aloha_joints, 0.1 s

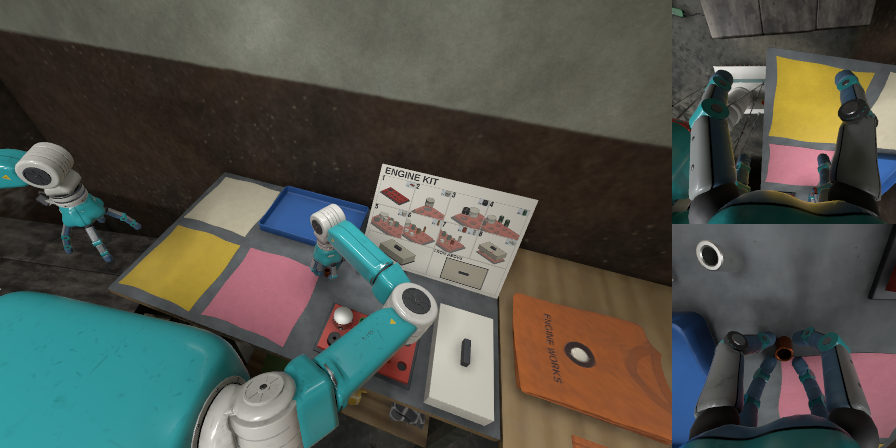R joints 63 54 -55 96 -102 94 106, 493 -263 24, 0 -1 -100, -58 81 -1, 31, tips 0 -22 123, 22 0 123, 0 23 123, -22 0 123. L joints 99 83 -72 129 -67 90 113, 343 268 203, 0 0 -100, 71 70 0, 126, tips 0 73 123, 73 0 123, 0 -73 123, -73 0 123. Torso joints 362. Base. Camera -24 -373 782, 68 12 -72, 20 -98 3
[1.727, 1.446, -1.253, 2.258, -1.162, 1.573, 1.975, 1.00, 0.000, 0.073, 0.123, 0.073, 0.000, 0.123, 0.000, -0.073, 0.123, -0.073, 0.000, 0.123, 1.101, 0.939, -0.953, 1.682, -1.785, 1.647, 1.853, 0.24, 0.000, -0.022, 0.123, 0.022, 0.000, 0.123, 0.000, 0.023, 0.123, -0.022, 0.000, 0.123, 0.362, 0.000, 0.000, 0.000]

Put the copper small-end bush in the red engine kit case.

[1.727, 1.446, -1.253, 2.258, -1.162, 1.573, 1.975, 1.00, 0.000, 0.073, 0.123, 0.073, 0.000, 0.123, 0.000, -0.073, 0.123, -0.073, 0.000, 0.123, 1.099, 0.941, -0.953, 1.681, -1.786, 1.646, 1.851, 0.18, 0.000, -0.017, 0.123, 0.017, 0.000, 0.123, 0.000, 0.019, 0.123, -0.017, 0.000, 0.123, 0.362, 0.000, 0.000, 0.000]
